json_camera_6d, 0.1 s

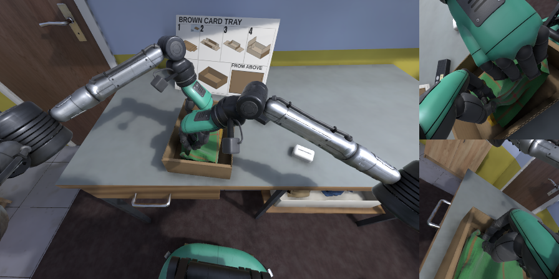R -48 19 445, -13 58 80, -96 -28 4, 0, tips 16 43 123, 21 56 125, 4 55 125, -13 52 123, -28 52 109. L -51 -63 517, -27 53 81, -93 -37 -7, 0, tips 17 -42 122, 21 -57 125, 4 -55 124, -13 -52 121, -28 -53 109. Base. Head 8 40. Camera 1222, -3 -62 -78
{"right": {"position": [-0.048, 0.019, 0.445], "rotation": [-0.249, 0.765, -0.594, -0.959, -0.280, 0.041], "gripper": 0.000, "thumb": [0.016, 0.043, 0.123], "index": [0.021, 0.056, 0.125], "middle": [0.004, 0.055, 0.125], "ring": [-0.013, 0.052, 0.123], "little": [-0.028, 0.052, 0.109]}, "left": {"position": [-0.051, -0.063, 0.517], "rotation": [-0.262, 0.765, -0.589, -0.926, -0.371, -0.069], "gripper": 0.000, "thumb": [0.017, -0.042, 0.122], "index": [0.021, -0.057, 0.125], "middle": [0.004, -0.055, 0.124], "ring": [-0.013, -0.052, 0.121], "little": [-0.028, -0.053, 0.109]}, "base": [0.000, 0.000, 0.000], "head": [0.138, 0.700]}

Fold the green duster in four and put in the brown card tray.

{"right": {"position": [-0.054, 0.024, 0.450], "rotation": [-0.250, 0.765, -0.594, -0.959, -0.281, 0.042], "gripper": 0.000, "thumb": [0.017, 0.057, 0.117], "index": [0.020, 0.045, 0.121], "middle": [0.005, 0.051, 0.123], "ring": [-0.013, 0.051, 0.122], "little": [-0.028, 0.052, 0.109]}, "left": {"position": [-0.056, -0.058, 0.523], "rotation": [-0.262, 0.765, -0.589, -0.926, -0.371, -0.070], "gripper": 0.000, "thumb": [0.017, -0.055, 0.117], "index": [0.020, -0.046, 0.121], "middle": [0.004, -0.053, 0.123], "ring": [-0.013, -0.052, 0.121], "little": [-0.028, -0.053, 0.109]}, "base": [0.000, 0.000, 0.000], "head": [0.137, 0.700]}
